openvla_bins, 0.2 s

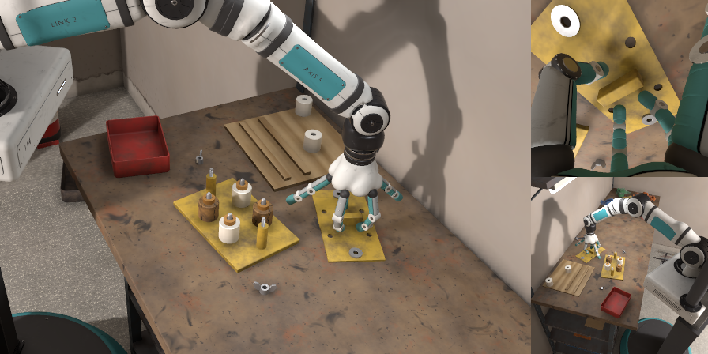R 166 78 1399, -7 78 63, 12 63 -77, 52, tips 0 -34 147, 113 -37 129, 19 27 147, -20 28 146, -113 -37 129. Base. Camera 948, 7 -78 -62

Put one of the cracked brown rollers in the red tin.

122 109 113 128 124 125 84 128 128 128 128 128 128 128 128 128 128 128 128 128 128 128 128 128 128
